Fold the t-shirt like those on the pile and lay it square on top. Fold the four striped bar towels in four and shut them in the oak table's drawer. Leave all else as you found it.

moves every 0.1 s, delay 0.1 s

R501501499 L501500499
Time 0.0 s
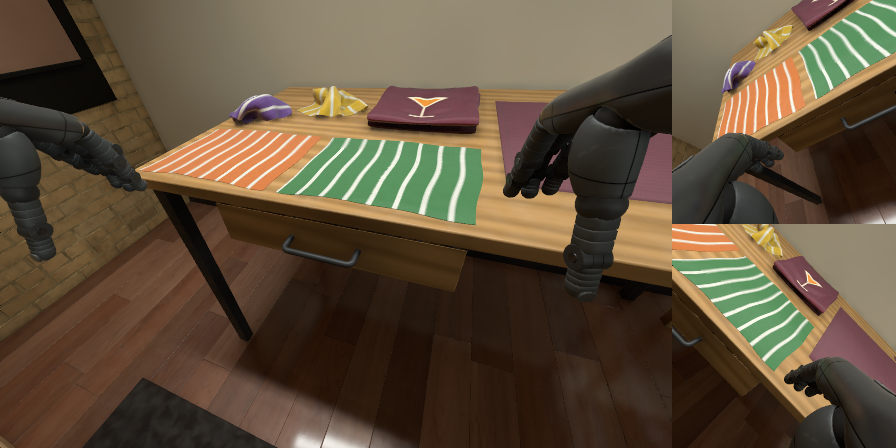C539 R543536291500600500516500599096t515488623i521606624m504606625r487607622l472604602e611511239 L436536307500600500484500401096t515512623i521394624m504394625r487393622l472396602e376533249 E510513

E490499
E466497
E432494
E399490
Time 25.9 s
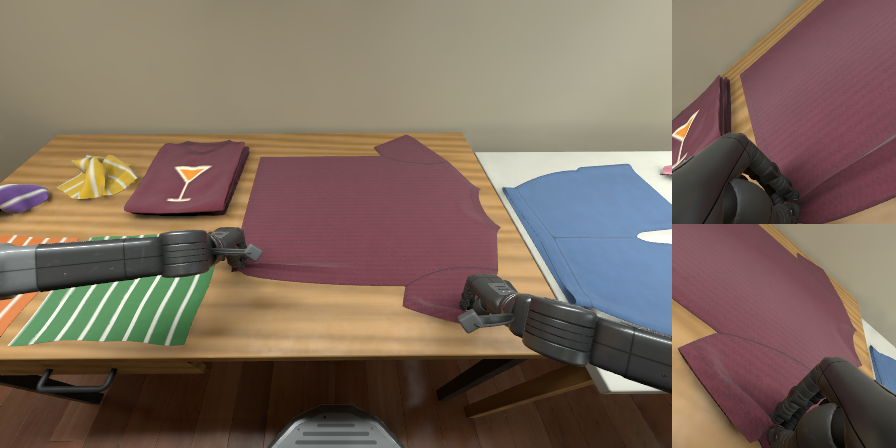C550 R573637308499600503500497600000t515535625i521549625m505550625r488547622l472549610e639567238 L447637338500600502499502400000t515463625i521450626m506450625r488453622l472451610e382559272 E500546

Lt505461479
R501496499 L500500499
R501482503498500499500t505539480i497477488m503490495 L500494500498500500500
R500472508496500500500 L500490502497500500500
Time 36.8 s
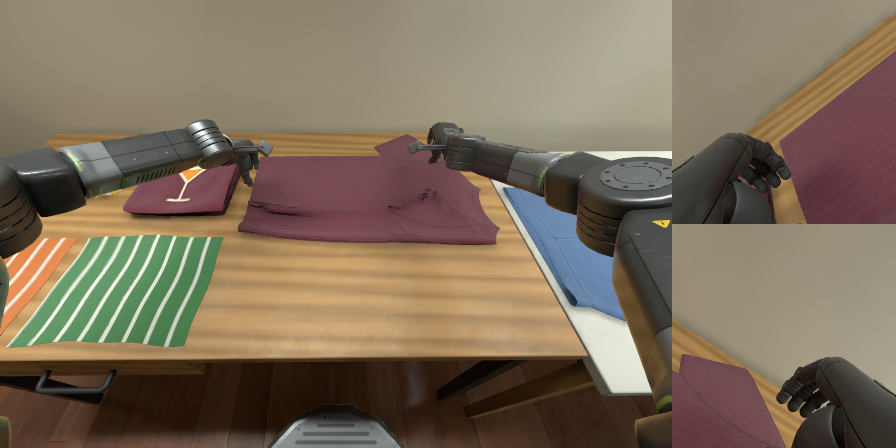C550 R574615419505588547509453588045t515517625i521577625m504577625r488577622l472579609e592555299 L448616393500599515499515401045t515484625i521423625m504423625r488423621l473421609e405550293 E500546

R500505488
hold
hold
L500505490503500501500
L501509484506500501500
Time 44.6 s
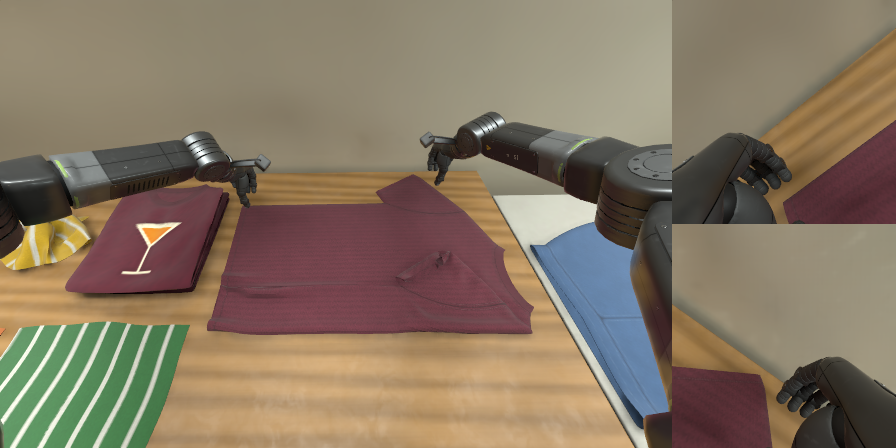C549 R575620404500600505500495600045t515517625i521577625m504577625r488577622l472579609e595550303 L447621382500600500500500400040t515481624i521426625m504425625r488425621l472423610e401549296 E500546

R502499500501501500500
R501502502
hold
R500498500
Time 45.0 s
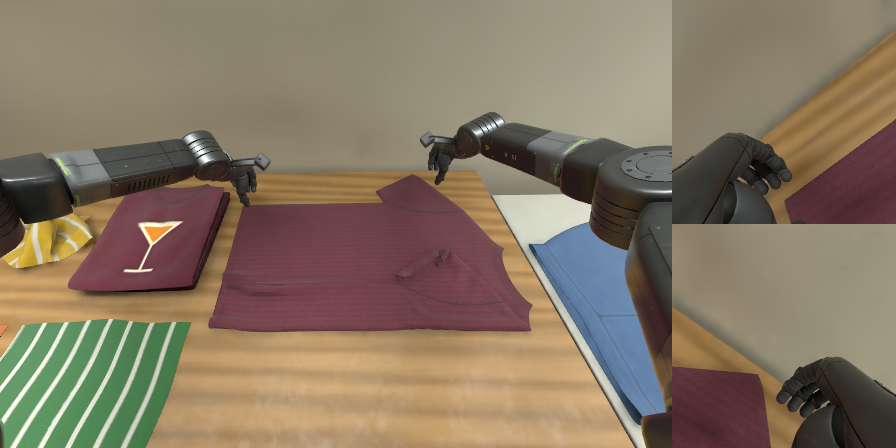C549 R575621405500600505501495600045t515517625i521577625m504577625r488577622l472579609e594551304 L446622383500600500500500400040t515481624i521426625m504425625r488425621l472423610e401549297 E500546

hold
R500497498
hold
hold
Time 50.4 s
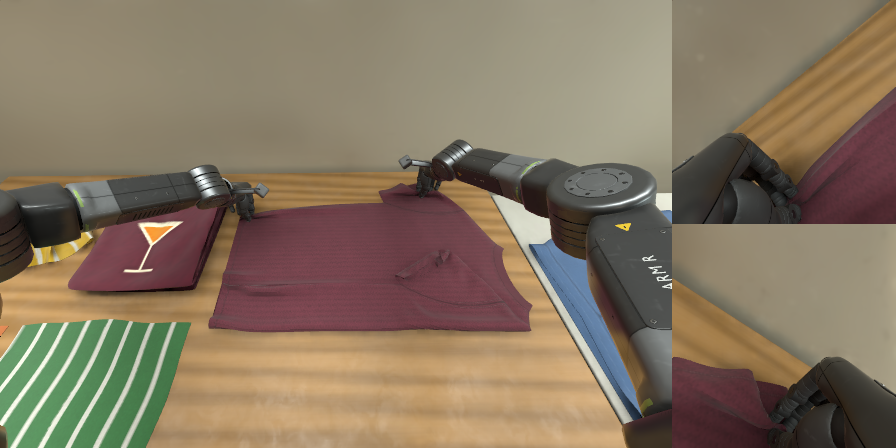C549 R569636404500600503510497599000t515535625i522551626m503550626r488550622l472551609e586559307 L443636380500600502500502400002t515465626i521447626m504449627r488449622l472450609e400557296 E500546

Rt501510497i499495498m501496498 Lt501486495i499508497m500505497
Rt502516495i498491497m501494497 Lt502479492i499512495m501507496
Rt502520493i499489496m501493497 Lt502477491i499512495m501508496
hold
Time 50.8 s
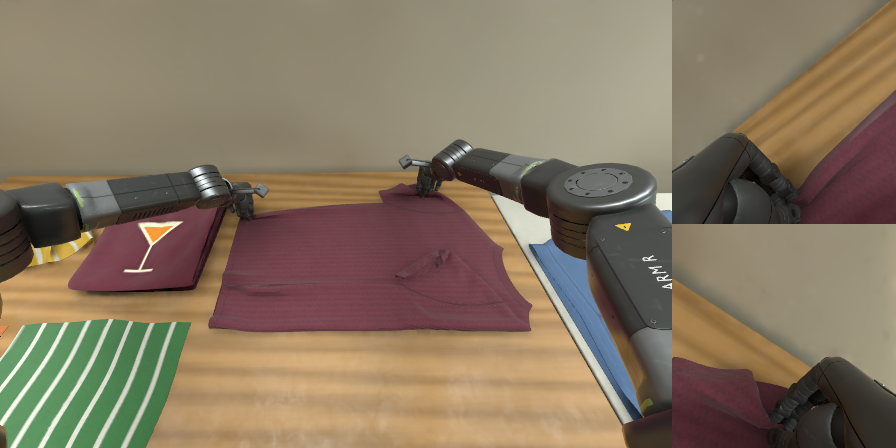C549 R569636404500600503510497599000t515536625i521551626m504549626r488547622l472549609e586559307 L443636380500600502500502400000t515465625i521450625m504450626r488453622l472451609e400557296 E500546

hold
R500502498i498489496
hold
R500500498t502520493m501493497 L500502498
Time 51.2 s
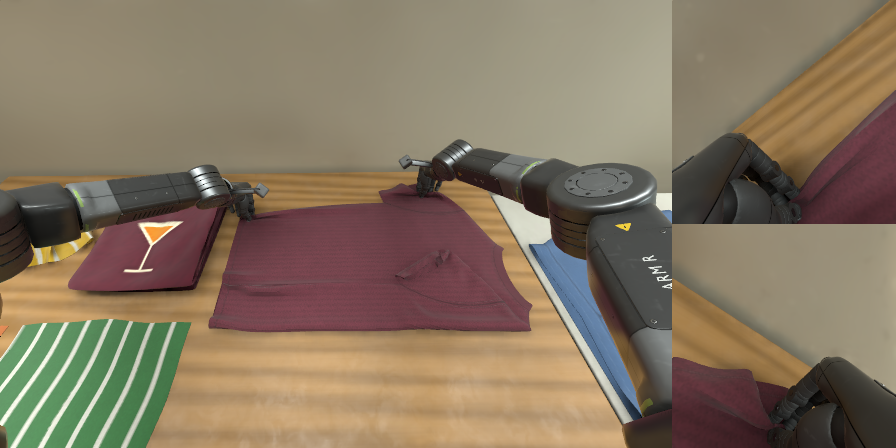C549 R569636404500600503510497599000t515536625i522550625m504549626r488547622l472549609e586559307 L443636380500600502500502400000t516464625i523449626m504450626r488453622l472451609e400557296 E500546

R500490495501499499500 L500497497502500500500
R500477491503498499500 L500492496504500500500
R501469487504498500500 L500488494505500500500
R501470484504498500500 L500487493506499500500
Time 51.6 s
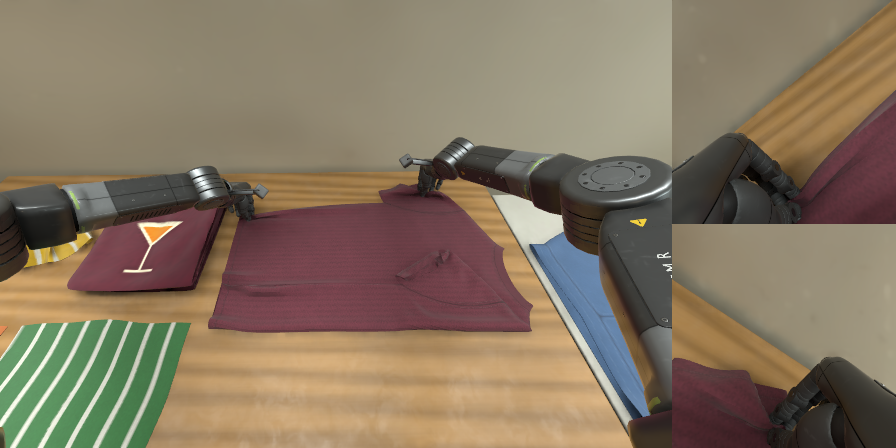C549 R569631401501600506508494599000t515535625i521549625m505549627r488547622l472549609e592551305 L443635379500600505500505400000t516464625i523449626m504450626r488453622l472451609e397557293 E500546

R500474482504498500500e525483488 L500489493506500500500
R500476481504498500500 L500491493505500500500
R500477479504498500500 L500492493505500500500
R500479478504497500500 L500492493505500500500
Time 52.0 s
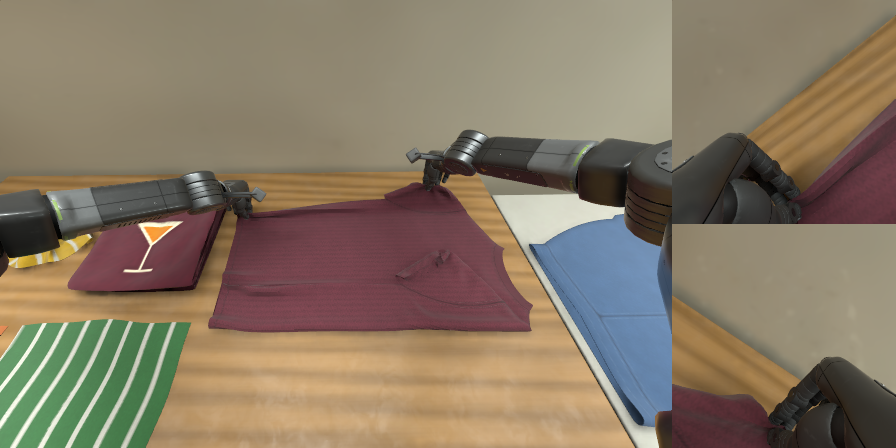C549 R569621395501599512506488599000t515535625i521549625m505549627r488547622l472549609e603544300 L443631377500599513501513401000t516464625i523449626m504450626r488453622l472451609e394557291 E500546

R500481476504497500500 L500493492505500500500
R501483475504498500500 L500493491505500500500e493500493
R501485474504498500500 L500494490505500500500e493500493
R501487473504498500500 L500494490505500500500e493501493
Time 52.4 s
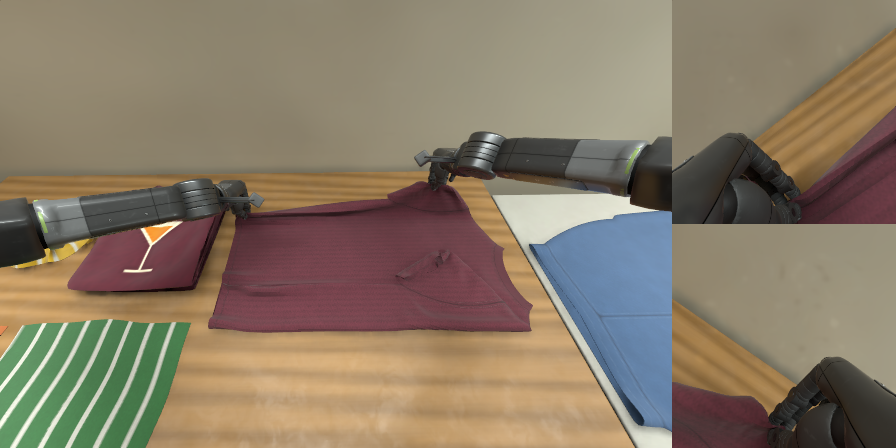C549 R569614386501598518502482598000t515536625i521549625m505549627r488547622l472549609e612540292 L443628374500598520501520402000t516464625i523449626m504450626r488453622l472451609e391557288 E500546

R500489472504498500500 L500496490505500500500e493505492
R500490471504497500500 L500496490505500500500e493504492
R500492471504497500500i498489496 L500497490505500500500e494504493
R501495470503498500500 L500498490506500500500
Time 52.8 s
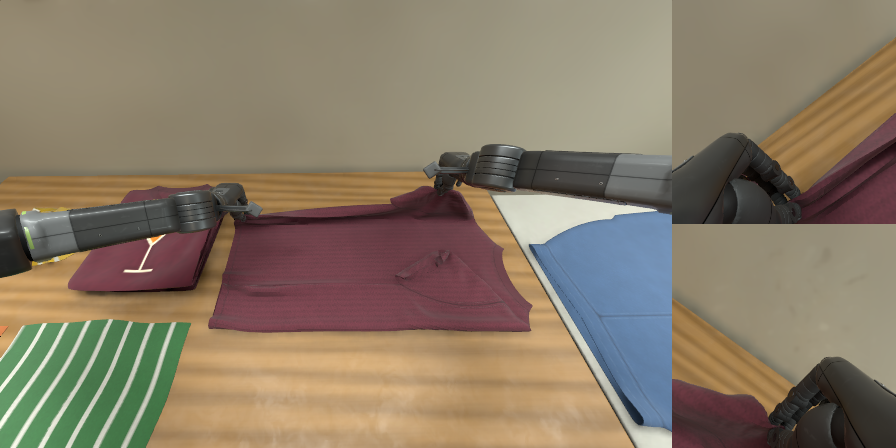C549 R569610375500597524499476597000t515536625i521549625m505549627r488547622l472549609e621540284 L443627371500596527501527404000t516464625i523449626m504450626r488453622l472451609e388558284 E500546

R501497470504498500500 L500498490506500500500
R501499470504498500500 L500499490505500500500
R500501470504498501500 L500499490505500500500
R500503471504497501500 L500500490505500500500
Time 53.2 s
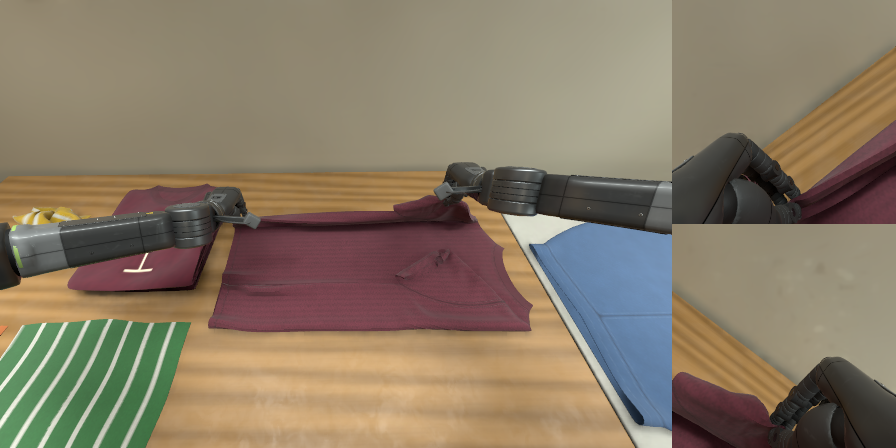C549 R569609364499596529496471596000t514536625i520550626m505549627r488547622l472549609e628543276 L443626367500594534501534406000t516464625i523449626m504450626r488453622l472451609e385561281 E500546

R500506471504497500500 L500501490505500500500
R500507472504498500500 L500502491505500500500
R497507479503498501500e509516485 L500501493504500500500
R497505487e508523486 L499501495503500500500
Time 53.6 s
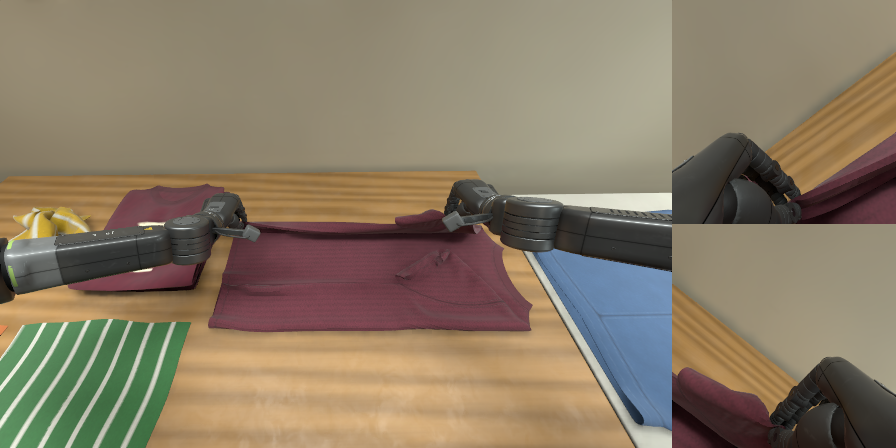C549 R569611353498594535494465594000t514536625i520550626m505549627r488547622l472549609e632548269 L443627364500592540501540408000t516464625i523449626m504450626r488453622l472451609e384563279 E500546

R500503491m500492496e507528485 L500500497
R501502492501499500500e506531483 L500501497501500500500
R497502493501498500500e504535484 L500501497501500500500
R497502493502498500500e500539484 L500500497502500500500
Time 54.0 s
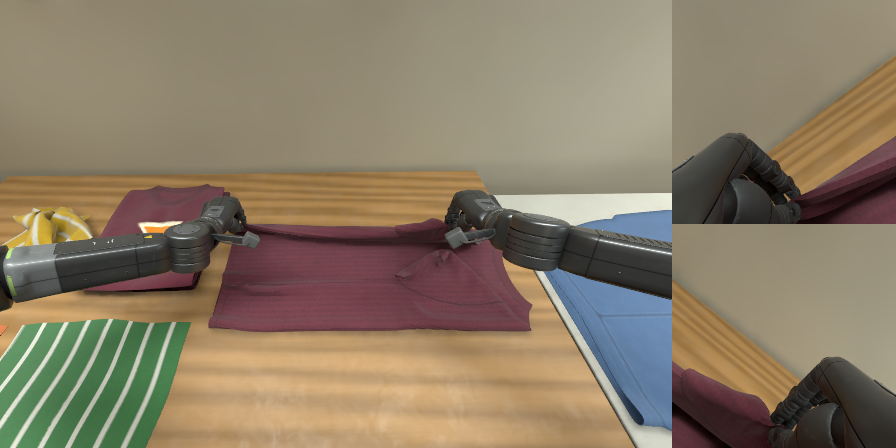C549 R569613350497593536492464593000t514536625i520550626m504549627r488547622l472549609e634560263 L443627363500591542501542409000t515464625i523449626m504450626r488453622l472451609e383564278 E500546

R502503492502500500500e500539480 L500500497502500500500
R500503493502499500500e497542479 L500500497502500500500
R498503493e492547479 L500500497502500500500
R501504492502500501500e488550475 L499501497502500500500
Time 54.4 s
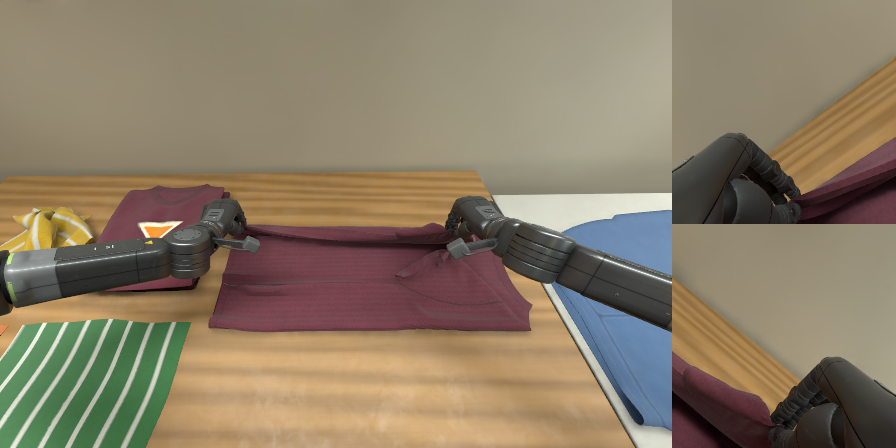C549 R568614347496593537490462592000t514536625i520550626m504549627r488547622l472549609e633577255 L443628363500590545501545410000t515464625i523449626m504450626r488453622l472451609e383565277 E500546

R503505491502500500500e486548474 L499501497502500500500
R503505491502500500500e483545475 L500501496502500500500
R501506491502500500500e476548473 L500501496502500500500
R502511487503499500500e463558463 L500503495503500500500
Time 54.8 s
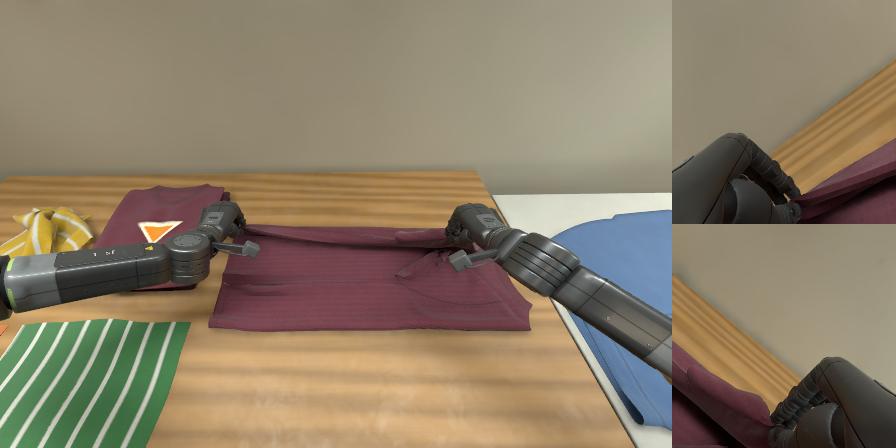C549 R569616344495592539490460591000t514536625i520550626m504549627r488547622l472549609e626596245 L443628362500588547501547412000t515464625i523449626m504450626r488453622l472451609e383566276 E500546

R503516484504499500500e454559455 L500505495505500500500
R503521483504499500500e455548455 L500507494505500500500
R502521485504498500500e464531461 L500506495505500500500
R501524487504498500500e472520465 L500507496505500500500
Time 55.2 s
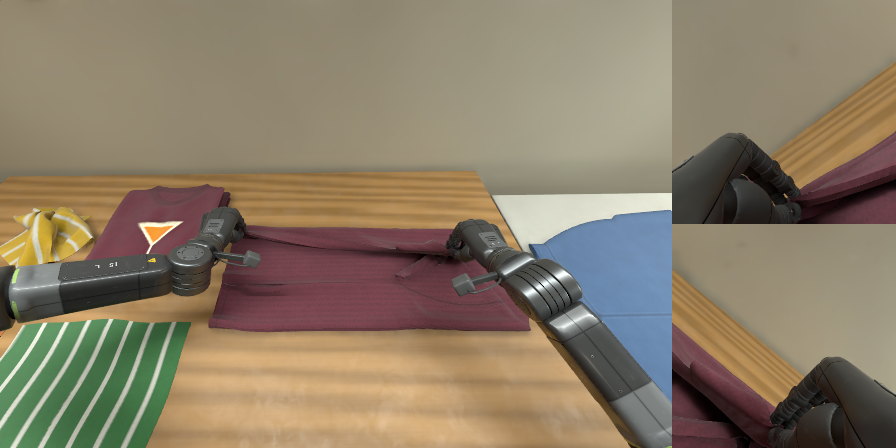C549 R569623339494590544488456589000t514536625i520551626m504549627r488547622l472549609e610615228 L443631360500585552500552415000t515464625i523449626m504450626r488453622l472451609e383570275 E500546

R501522490504498500500e480512472 L500507497505500500500
R501514495 L500504498
hold
hold
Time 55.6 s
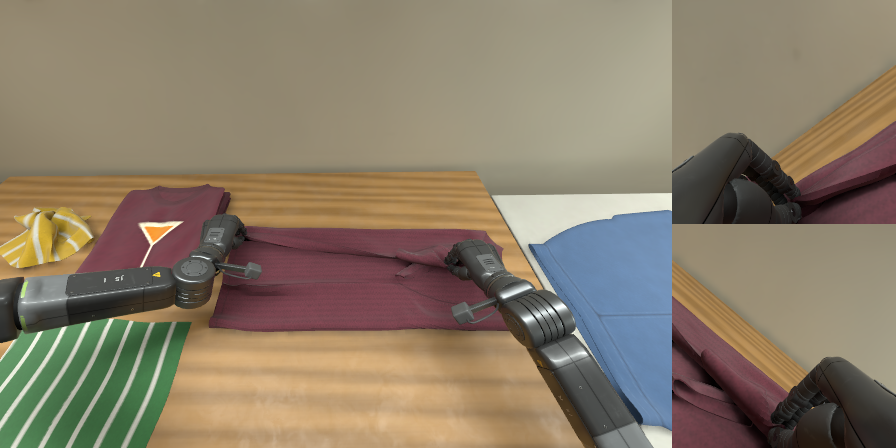C549 R570630336493588547487452587000t514536625i520551626m504549627r488547622l472549609e605618221 L443633359500582557500557418000t515464625i523449626m504450626r488453622l472451609e383572275 E500546

hold
hold
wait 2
R499500501 L500500501
hold
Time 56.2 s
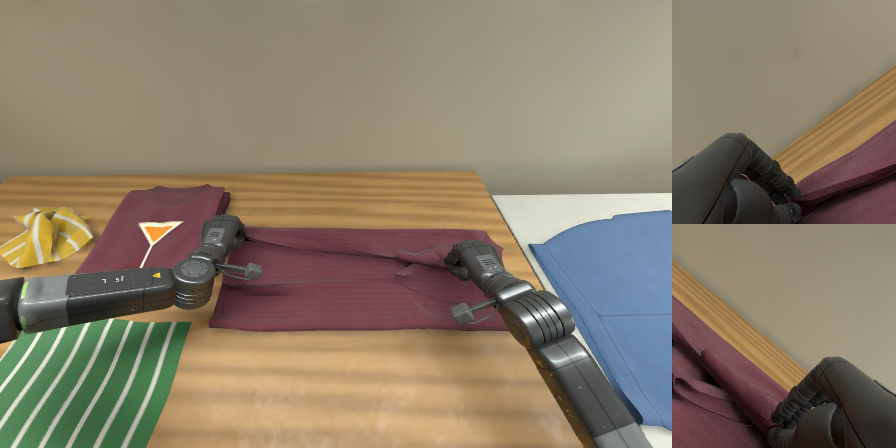C549 R570630336493588547486452587000t514536625i520551626m504549627r488547622l472549609e605618221 L443633359500583556500556417000t515464625i523449626m504450626r488453622l472451609e383572275 E500546

R500500501
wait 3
L500500498
L500500496
L500500494
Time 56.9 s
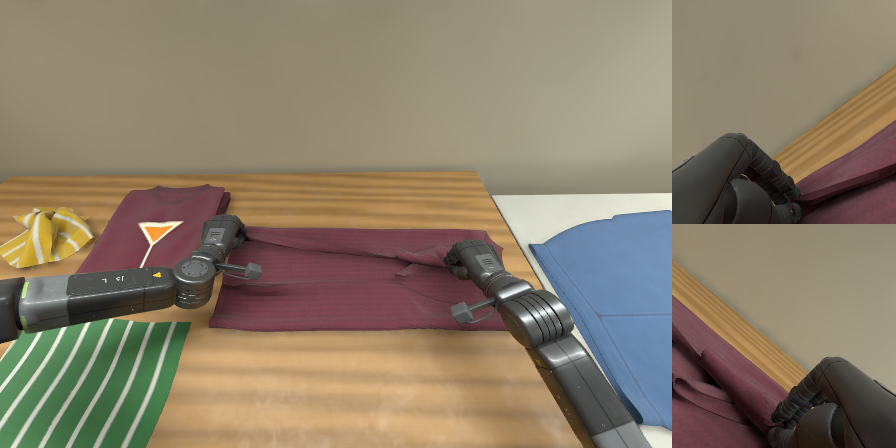C549 R570630336493588547487452587000t514536625i520551626m504549627r488547622l472549609e605618221 L443633359500583556500556417000t515464625i523449626m504450626r488453622l472451609e383572275 E500546

L500500494
L500500494
L500500495
L500499497
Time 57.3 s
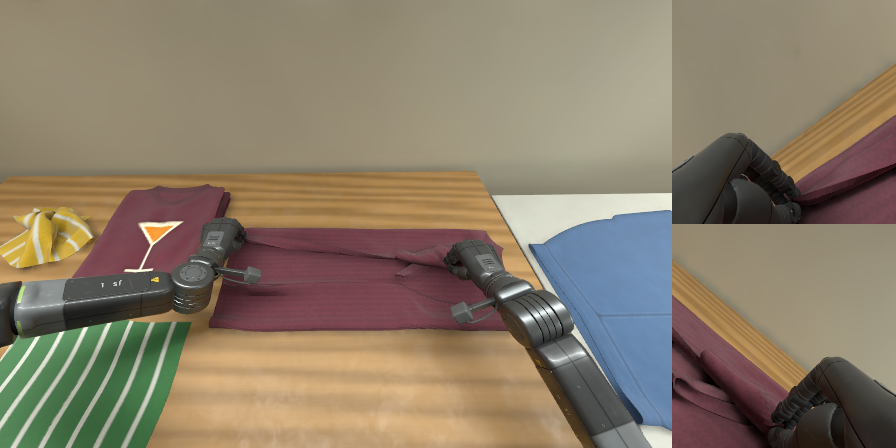C549 R570630336493588547487452587000t514536625i520551626m504549627r488547622l472549609e605618221 L443633356500583556500556417000t515464625i523449626m504450626r488453622l472451609e382572273 E500546

L500499499
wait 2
Rm500493496 Lm500507497
Rt502512496i501496498m500500498r499506501l498506501 Lt501486495i498504498m500500498r499494501l498494502
Rt501495499i501512501m500510498r499516501l498519502 Lt500504499i499488501m499485501r499483501l498481502
Rt501482500i501521501m501522500r499526500l499525501 Lt500517499i499479500m500475499r499474500l499474501
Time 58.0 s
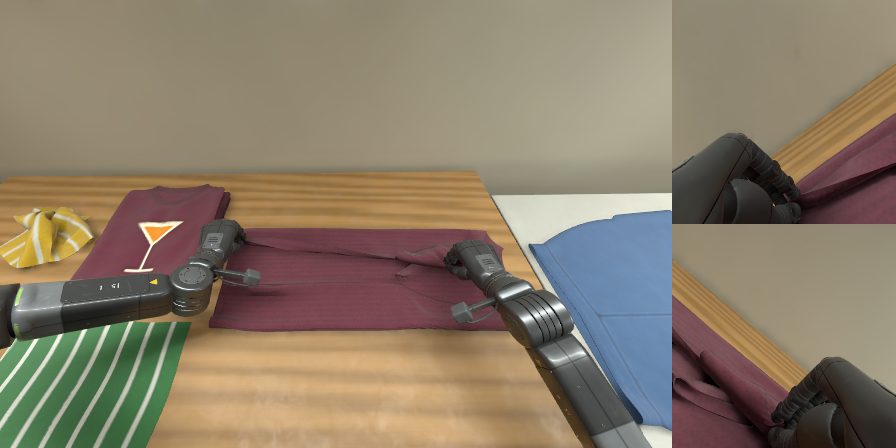C549 R570630336493588547487452587000t515537624i521552626m504550626r487550622l471552610e605618221 L443633356500583556500556417000t515463625i522448626m504448626r487450622l471448610e382572273 E500546

Rt500478500i500524499m500526500r500527500l502522499 Lt500522500i499476499m500477500r499474500l501480499
Rm500517500r501515499 Lm501486499r501485499
Rt500493500m500509499r501506499l502507499 Lt500508500r501493499l502493499
Lt500505500i500498500
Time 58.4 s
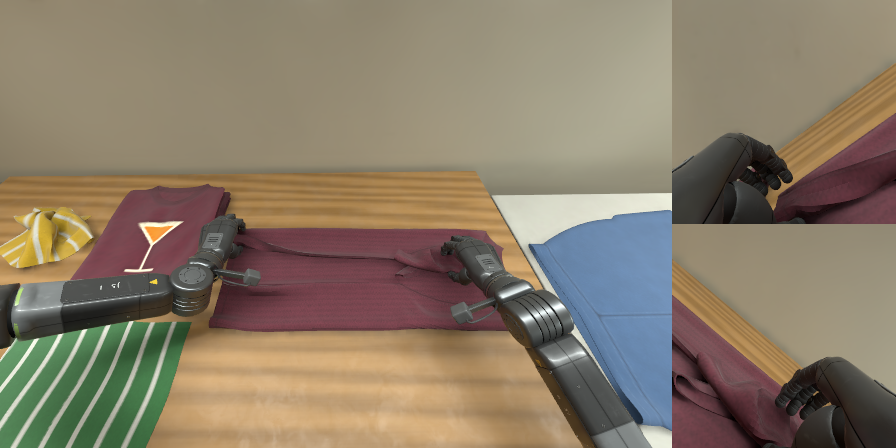C549 R570630336493588547486452587043t515517624i521575625m504575625r487577622l472577610e605618221 L443633356500582557500557418041t515480624i521424625m504424626r487424622l471425610e382572273 E500546

hold
Lt499505500
hold
Lt499506501
R500499500 L500499500
R500498500 Lt500506501
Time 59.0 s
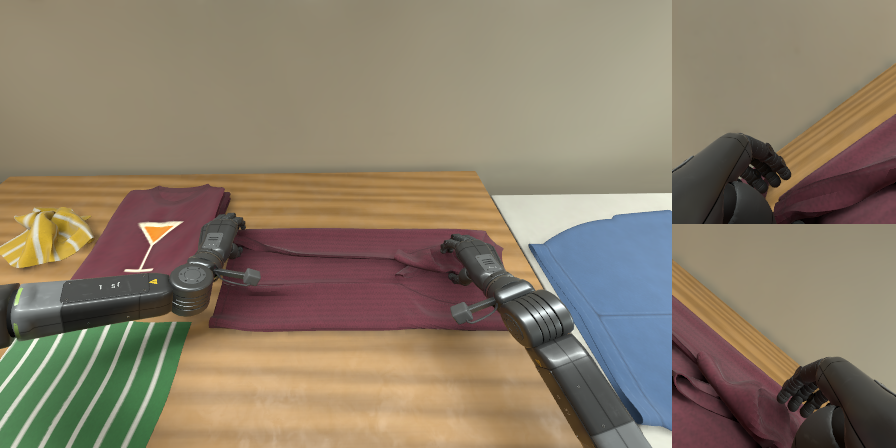C549 R570630336493588547486452587045t515516625i521577625m504577625r488577622l473579610e605618221 L443633356500583556500556417043t515481624i521423625m504423625r487422621l473421609e382572273 E500546

R500497500 L500498500t500506500
R500496500 L500498500
L500498500t500505500
R500497500 L500497500
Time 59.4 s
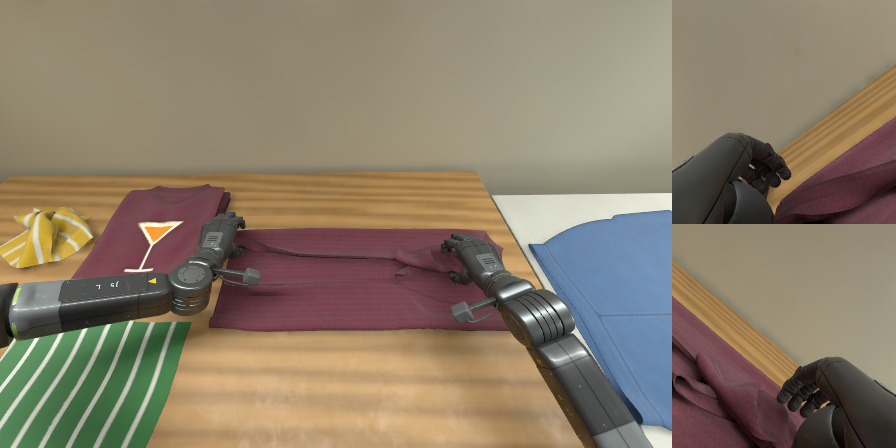C549 R570629336493588547487452587045t515516625i521577625m504577625r488577622l473579610e605618222 L443632356500583556500556417047t515485624i521423625m504423625r487422621l473421609e382572273 E500546

R500497500 L500497500
R500496500 L500497499t500501500
R500497498 L500497498t500498500
R500497497499500500500 L500496497499500500500t500496500
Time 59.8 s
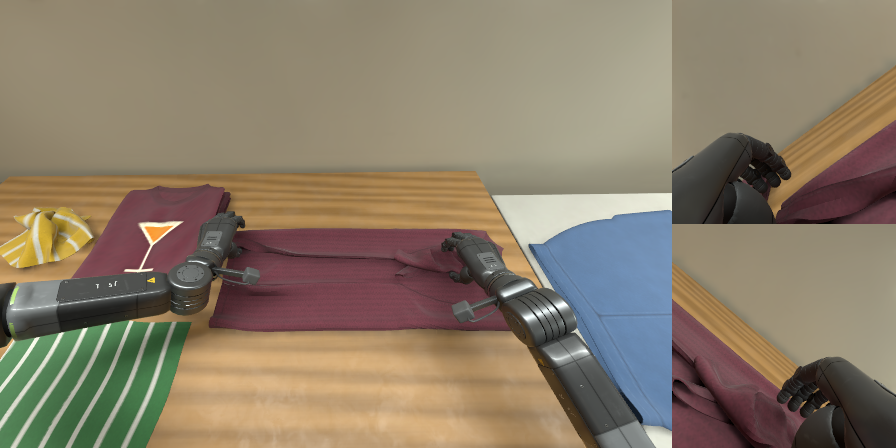C549 R570628336493588547486452587045t515516625i521577625m504577625r488577622l473579610e605618222 L443631356500583556500556417049t515487624i521423625m504423625r487422621l473421609e381571273 E500546

R500497495497500500500 L500496495497500500500
R500496494495500500500 L500495493495500500500
R500494492493500499500 L500494492493500500500
R500490492492500499500e515490511 L500490492492500500500e496485500
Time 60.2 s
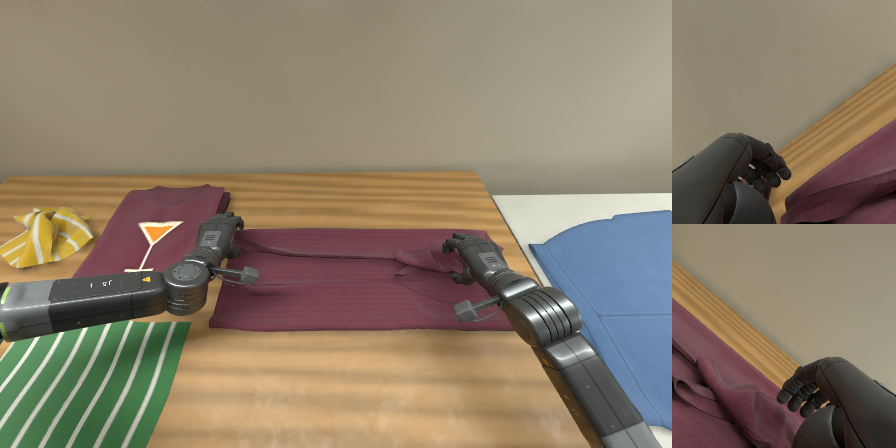C549 R569627333493590543486456589045t515516625i521577625m504577625r488577622l473579610e608616223 L443630353500585552501552415046t515484624i521423625m504423625r487422621l473421609e380569272 E500546

R500485493491500499500e522484518 L500486493491500500500
R500479494490500498500e524482525 L500479495490500500500
R500475496490500498500e524479531 L500474496489500500500
R500473498489500498500e525475536 L500472498489500500500
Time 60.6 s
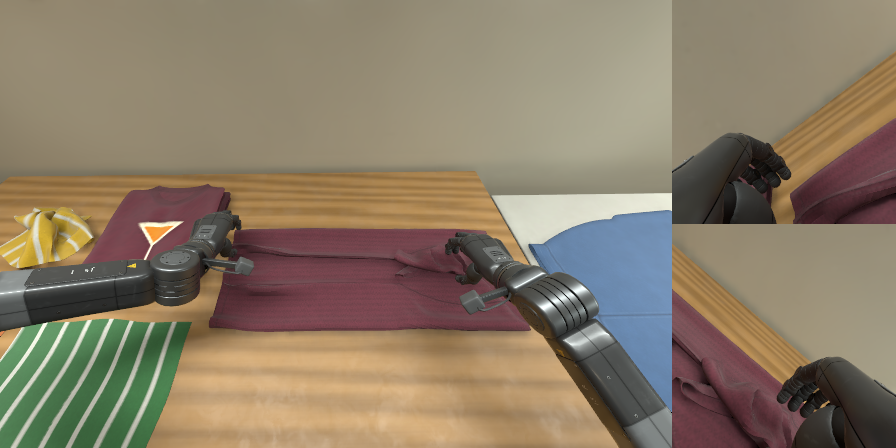C549 R569621330495595531486468594045t515516625i521577625m504577625r488577622l473579610e616609232 L443624350500591541501541409045t515484624i521423625m504423625r487422621l473421609e378561271 E500546

R500474499489500499500e519477535 L500474498490500500500
R500482499493500499500 L501483499493500500500
hold
R500499499499500500500 L500499500
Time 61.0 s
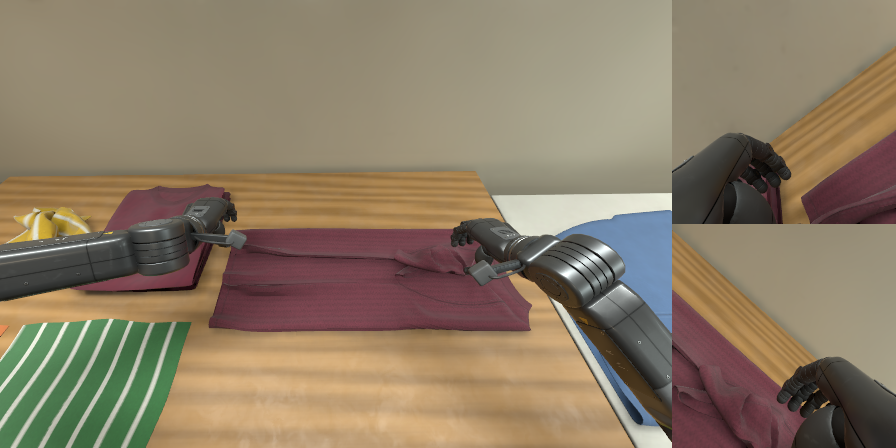C549 R569613329497598520485480597045t515516625i521577625m504577625r488577622l473579610e621603241 L443616349500595530501530405045t515484624i521423625m504423625r487422621l473421609e378556271 E500546

hold
L500499500
hold
R498500500500499501500
R496500501500499502500
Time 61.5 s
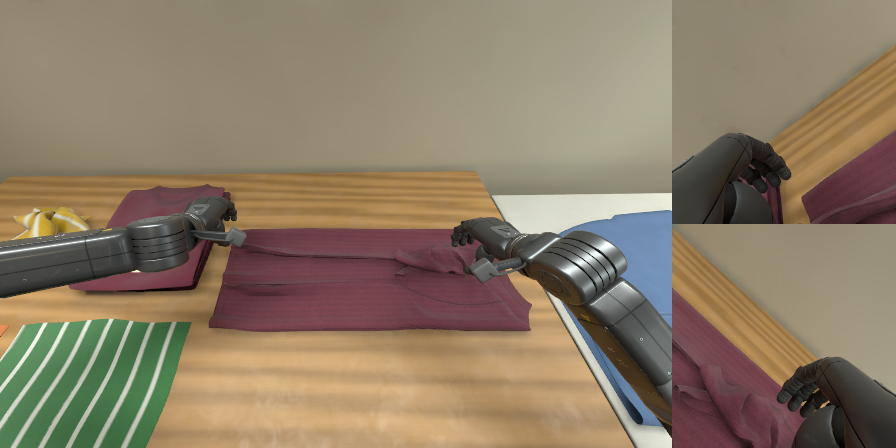C549 R570613329497598520485480597045t515516625i521577625m504577625r488577622l473579610e621603241 L443616349500595530501530405045t515484624i521423625m504423625r487422621l473421609e378556272 E500546

R492499502499499504500e501499503
R489499502499498507500e501498504
R486499503499497509500e502498504
R483499503498496511500e501499504
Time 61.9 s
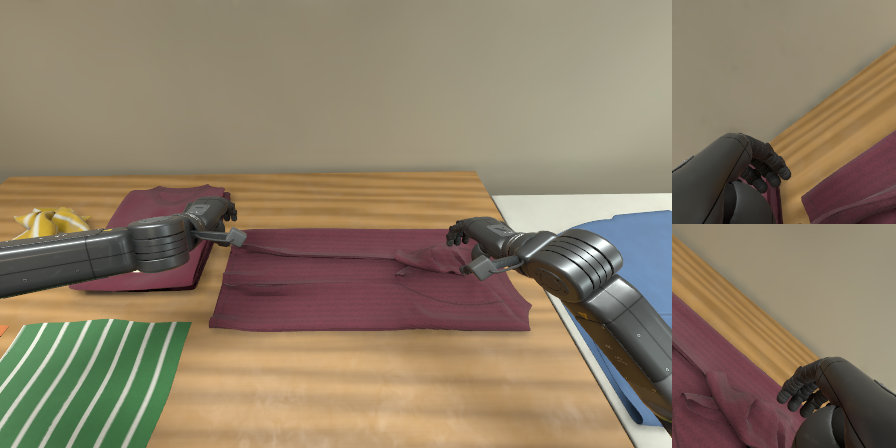C549 R566613330490598518484480597045t515516625i521577625m504577625r488577622l473579610e621603243 L443616349500595530501530405045t515484624i521423625m504423625r487422621l473421609e378556272 E500546

R480497503497496513500e501497506
R477496503497496515500e501497506
R475494504497497518500e501497507
R473491504496497520500e501497508
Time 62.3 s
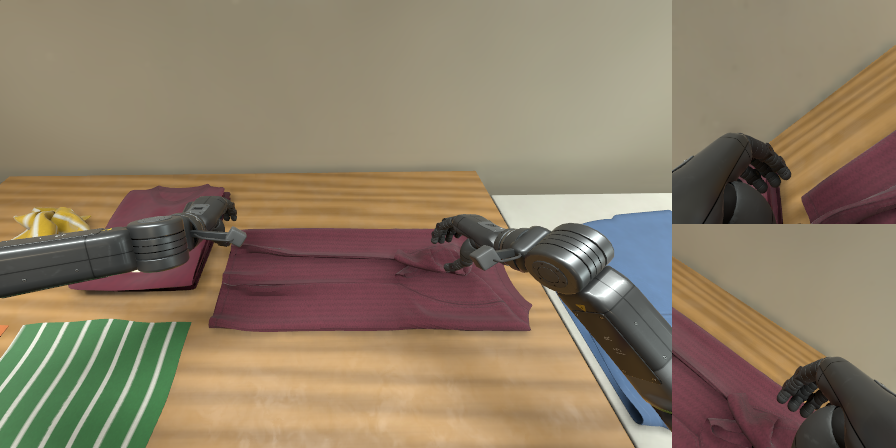C549 R557612331471595514483481597045t515516625i521577625m504577625r488577622l473579610e622602245 L443616349500595530501530405045t515484624i521423625m504423625r487422621l473421609e378556271 E500546

R473488504494497522500e501496509
R472485504493497524500e501495509
R473481505493498526500e501494510
R475478507492499528500e502494510
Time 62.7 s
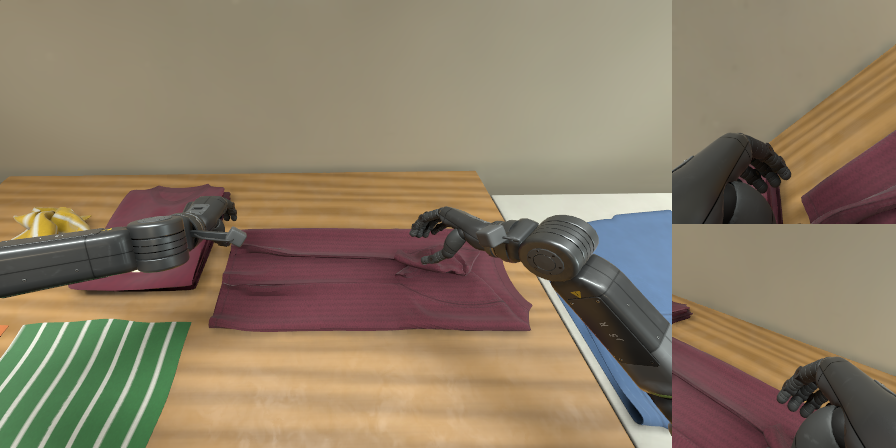C549 R544607332443582504485484597045t515516625i521577625m504577625r488577622l473579610e622600249 L443616349500595530501530405045t515484624i521423625m504423625r487422621l473421609e378556271 E500546

R477474509490500531500e502494511
R481469512489502532500e501493511
R486465515488504533500e501492512
R492463519486505534500e502492512
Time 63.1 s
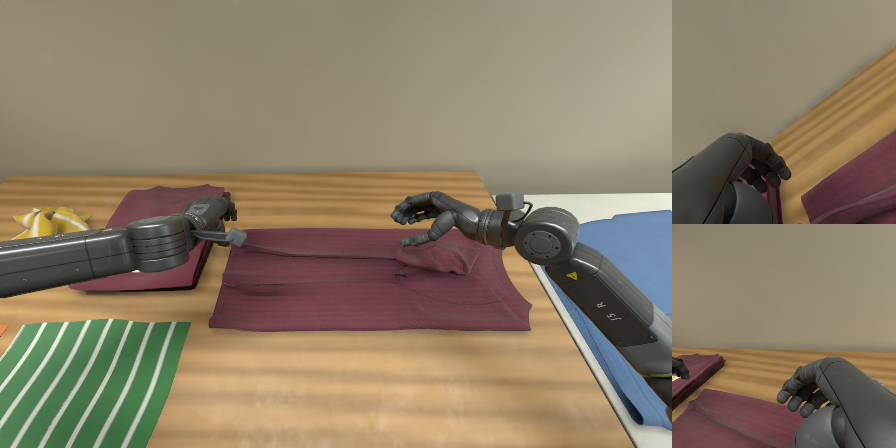C549 R534595336414551496491492599045t515516625i521577625m504577625r488577622l473579610e623597254 L443616349500595530501530405045t515484624i521423625m504423625r487422621l473421609e378556271 E500546

R499462524485507536500e502491512
R506460529484509537500e502490512
R513461533484510536500e502489512
R519463535485511535500e503488513
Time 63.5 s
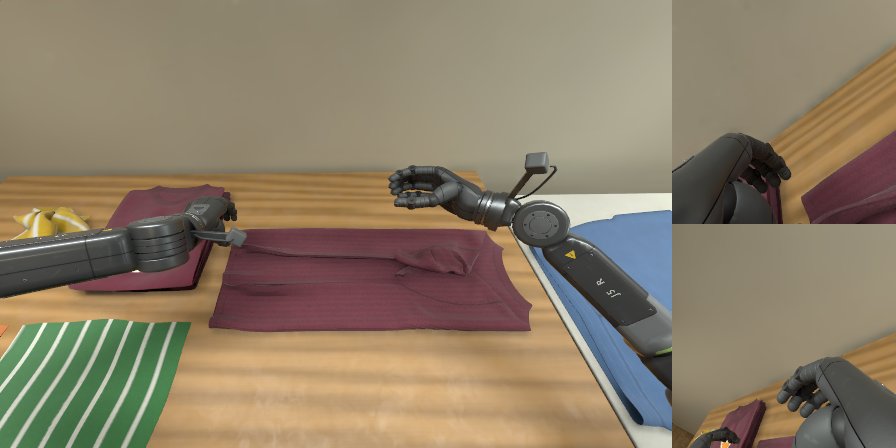C549 R534577347400503500500512599045t515516625i521577625m504577625r488577622l473579610e623593259 L443616349500595530501530405045t515484624i521423625m504423625r487422621l473421609e378556271 E500546

R524465536487512533500e504485512
R527470535488513529500e505483511
R531474535488515526500e505482511
R532481534487515525500e504483511
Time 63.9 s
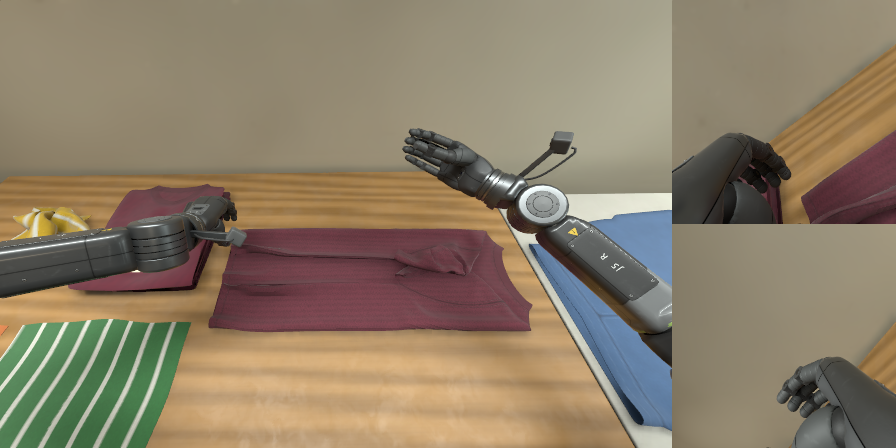C549 R544563362409463519507531595045t515516625i521577625m504577625r488577622l473579610e625587264 L443616349500595530501530405045t515484624i521423625m504423625r487422621l473421609e378556271 E500546

R532488533485514525500e503484511
R528496532482512525500e500487512
R524506532479510526500
R517511530477508529500
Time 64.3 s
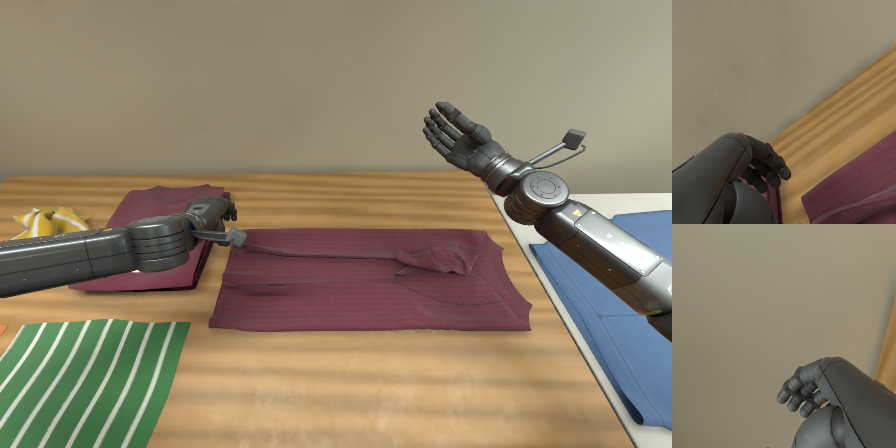C549 R557558377432442545509554584045t515516625i521577625m504577625r488577622l473579610e625582268 L443616349500595530501530405045t515484624i521423625m504423625r487422621l473421609e378556271 E500546

R511516526476506530500e493496514
R507519524475505529500e492497514
R504524521474504528500e492497514
R501527519474504527500e492495515
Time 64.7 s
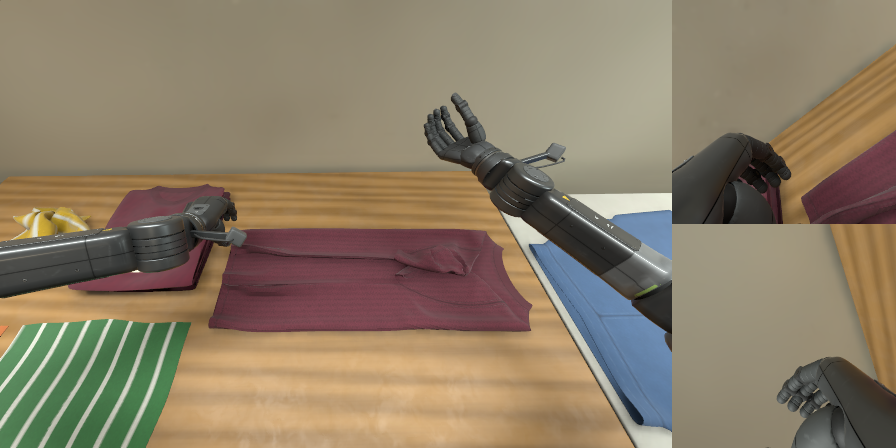C549 R563566389461440570489578561045t515516625i521577625m504577625r488577622l473579610e622581274 L443616349500595530501530405045t515484624i521423625m504423625r487422621l473421609e378556271 E500546

R497529516473504527500e492495514
R494530512473503525500e492494514
R492532509472503525500e492493514
R493533505471505524500
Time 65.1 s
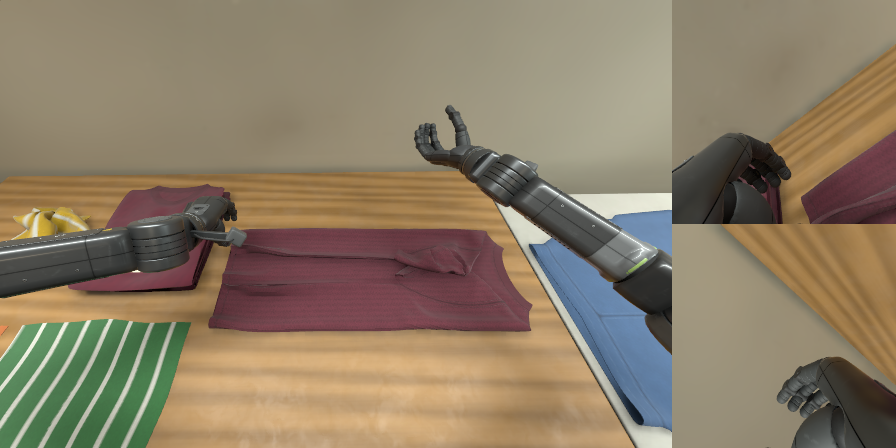C549 R563579396484460590460586531045t515516625i521577625m504577625r488577622l473579610e618579280 L443616349500595530501530405045t515484624i521423625m504423625r487422621l473421609e378556271 E500546

R496533502469507523500
R501534498468509522500e496485512
R506534494467511522500e498481511
R511533489466514521500e499480510
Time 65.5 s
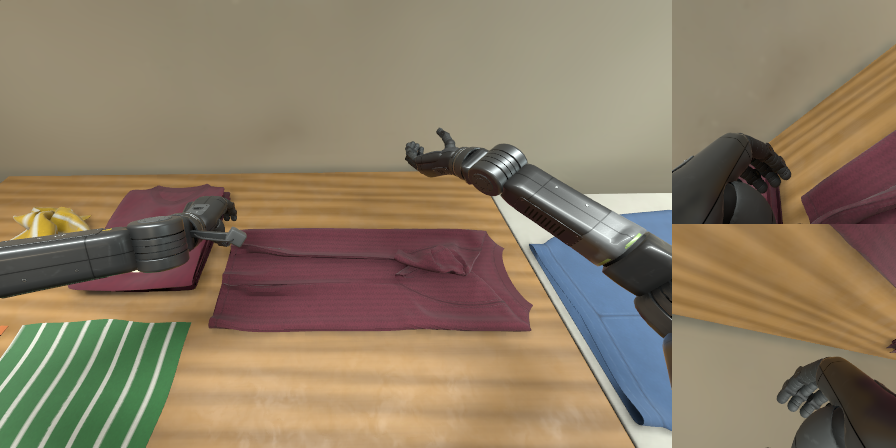C549 R562595397501499600435576501045t515516625i521577625m504577625r488577622l473579610e617574284 L443616349500595530501530405045t515484624i521423625m504423625r487422621l473421609e378556271 E500546

R514529485466515519500e500480508
R514524481466516518500e500480507
R513518478467517518500e500480506
R511513476469517516500e500480506
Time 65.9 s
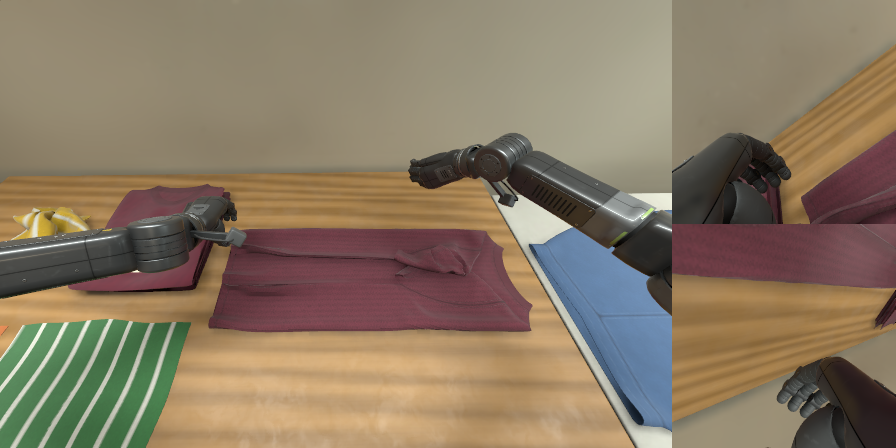C549 R568608390516547587416553487045t515516625i521577625m504577625r488577622l473579610e617566287 L443616349500595530501530405045t515484624i521423625m504423625r487422621l473421609e378556271 E500546

R509508475471517515500e501481504
R508503475473516514500e501483503
R506498476475515513500e500485503
R504495478477514512500e500485502
